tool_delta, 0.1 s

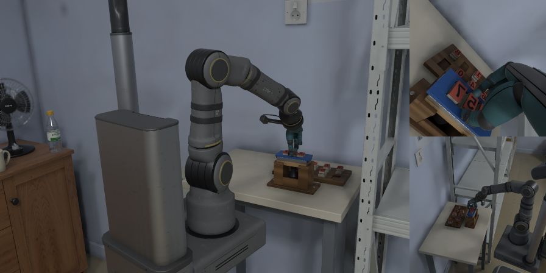R 274 421 1225, 0 100 0, 54 0 84, 13, tips 13 21 103, 13 56 104, 5 36 59. Base. Camera 545, -1 28 96, 100 4 0

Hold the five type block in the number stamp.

R500500481498500500492t500504500i500498500m500500501 B500500500
